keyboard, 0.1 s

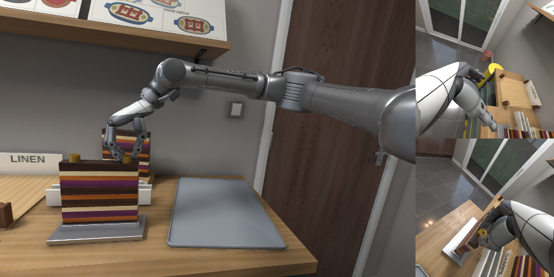R -194 169 489, 2 100 0, -93 2 -36, 14, tips 16 35 134, 25 67 135, 7 65 135, -12 62 132. L -369 15 163, -12 59 80, 86 -33 38, 104, tips 9 10 133, 25 -112 135, 7 -113 135, -11 -113 131. Base. Camera 386, 2 21 98, 100 -9 0

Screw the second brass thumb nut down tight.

R> s1 e10 x14 thumb 0 -1 1 ring 0 -1 0
